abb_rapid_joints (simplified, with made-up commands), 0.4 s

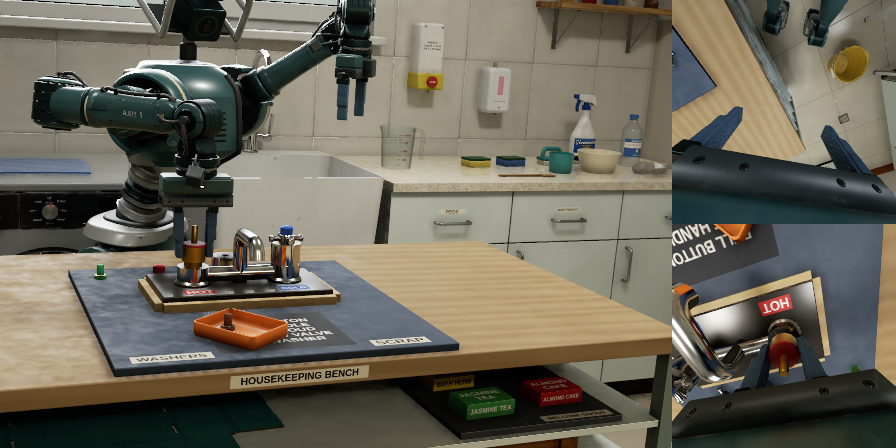R joints 18 98 -19 84 98 -90 -136, 349 -600 92, -1 1 -100, -80 -60 0, 37. L joints 126 10 -95 80 -56 97 -110, 417 -9 277, 0 0 -100, 0 100 0, 110. Torso joints 341. Base. Camera 1015 -1974 458, -29 93 -20, 95 31 6
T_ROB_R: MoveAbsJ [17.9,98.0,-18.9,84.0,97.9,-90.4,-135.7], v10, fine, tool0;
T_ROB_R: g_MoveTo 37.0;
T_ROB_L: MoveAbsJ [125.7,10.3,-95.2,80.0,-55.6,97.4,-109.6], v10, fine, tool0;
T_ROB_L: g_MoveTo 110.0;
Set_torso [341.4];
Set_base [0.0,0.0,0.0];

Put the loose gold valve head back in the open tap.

T_ROB_R: MoveAbsJ [18.0,98.0,-20.2,84.0,98.0,-89.2,-135.7], v20, fine, tool0;
T_ROB_R: g_MoveTo 27.6;
T_ROB_L: MoveAbsJ [125.7,10.2,-95.2,79.8,-55.6,97.4,-109.6], v10, fine, tool0;
Set_base [-0.1,0.2,0.0];
